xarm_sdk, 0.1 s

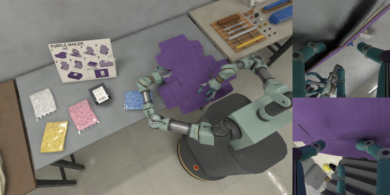R 341 13 829, -8 52 -85, -79 -56 -26, 70, tips 0 -44 147, 36 21 146, -38 22 146. L 618 190 861, 21 -90 -37, 94 9 32, 72, tips 0 45 147, 38 -22 146, -38 -22 146. Base. Camera 26 657 1978, 39 -20 -90, -46 -89 0
right.set_servo_cartesian([340.6, 12.6, 828.9, -162.9, 27.0, -46.6])
right.set_gripper_position(420)
right.move_thumb(0.0, -44.3, 146.5)
right.move_index(35.8, 20.9, 146.4)
right.move_middle(-37.6, 21.9, 146.2)
left.set_servo_cartesian([618.2, 189.5, 860.5, 139.6, 60.8, 58.7])
left.set_gripper_position(432)
left.move_thumb(0.0, 44.7, 147.1)
left.move_index(37.8, -22.2, 146.5)
left.move_middle(-37.8, -21.9, 146.3)
base.move(0.0, 0.0, 0.0)

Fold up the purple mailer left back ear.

right.set_servo_cartesian([364.4, 3.0, 853.2, -167.2, 23.8, -54.9])
right.set_gripper_position(445)
right.move_thumb(0.0, -44.5, 146.6)
right.move_index(41.4, 23.7, 147.6)
right.move_middle(-37.8, 22.1, 146.3)
left.set_servo_cartesian([618.0, 188.0, 860.6, 139.6, 60.8, 58.6])
left.move_thumb(0.0, 44.9, 146.4)
left.move_index(37.9, -21.7, 146.1)
left.move_middle(-37.9, -21.8, 146.3)
